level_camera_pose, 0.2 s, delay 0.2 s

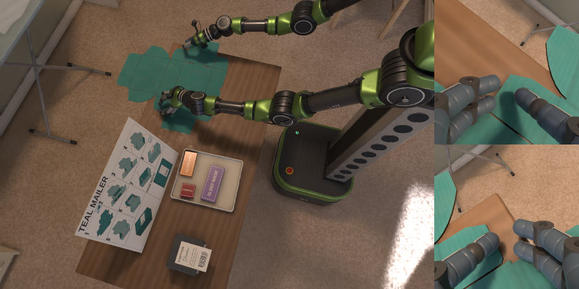R -165 1172 1008, -65 69 31, 63 26 73, 12, tips 0 -16 146, 12 15 147, -12 13 146. L -264 1168 655, -72 69 -1, -24 -24 94, 14, tips 0 16 145, 12 -14 146, -12 -17 147. Base. Camera 1197, -1 93 37, 100 1 0
R459793502435569531563526573012t500500500i500500500m500500500 L434792414428569499476476594014t500500500i500500500m500500500 B500500500

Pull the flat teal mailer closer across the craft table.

R457794500436570532563525573015t500500499m500505502 L432794412428570500476475594015 B451500501
